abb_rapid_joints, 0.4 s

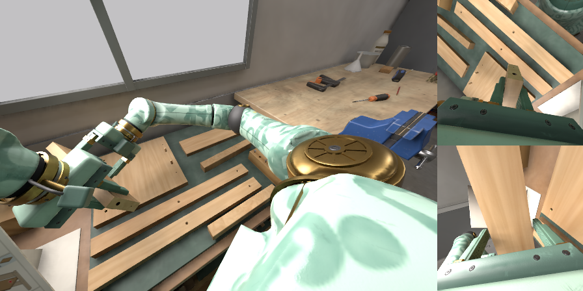R joints 80 44 -65 92 -68 64 10, 567 -73 176, 0 93 -36, 0 -36 -93, 93. L joints 115 14 -90 103 -102 81 -113, 448 -76 175, 0 -36 -93, -2 93 -36, 22. Torso joints 202. Base. Head -56 42. Camera 176 -69 471, 41 -61 -67, -83 -56 0
T_ROB_R: MoveAbsJ [80.3,44.1,-64.5,91.9,-68.0,64.4,9.7], vmax, fine, tool0;
T_ROB_R: g_MoveTo 92.7;
T_ROB_L: MoveAbsJ [115.3,13.7,-90.5,103.3,-102.4,81.0,-112.6], vmax, fine, tool0;
T_ROB_L: g_MoveTo 21.7;
Set_torso [202.3];
Set_base [0.0,0.0,0.0];
Set_head [-56.0,42.3];

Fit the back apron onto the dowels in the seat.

T_ROB_R: MoveAbsJ [80.3,44.7,-64.4,91.9,-67.9,64.9,9.4], vmax, fine, tool0;
T_ROB_R: g_MoveTo 97.7;
T_ROB_L: MoveAbsJ [115.5,13.7,-90.5,103.3,-102.6,81.0,-112.7], vmax, fine, tool0;
T_ROB_L: g_MoveTo 0.0;
Set_base [-0.1,-0.1,0.0];
